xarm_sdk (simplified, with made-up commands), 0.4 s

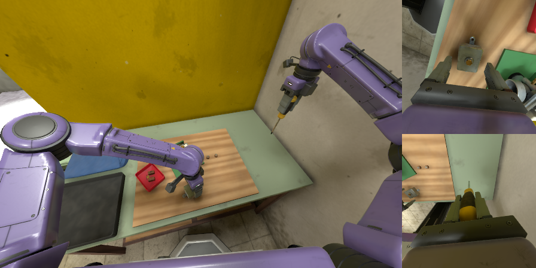R 528 -360 328, 0 0 -100, 31 -95 0, 30. L 354 15 71, 0 0 -100, 88 47 0, 77. Base. Camera 129 -5 642, 67 -4 -74, -7 -100 0
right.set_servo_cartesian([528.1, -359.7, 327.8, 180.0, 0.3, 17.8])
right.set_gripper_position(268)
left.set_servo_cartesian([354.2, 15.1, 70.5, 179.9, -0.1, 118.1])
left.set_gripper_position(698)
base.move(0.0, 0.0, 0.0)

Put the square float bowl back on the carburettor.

right.set_servo_cartesian([528.2, -359.7, 328.0, 180.0, 0.3, 17.8])
right.set_gripper_position(0)
left.set_servo_cartesian([354.4, 14.8, 34.4, 179.9, 0.0, 118.1])
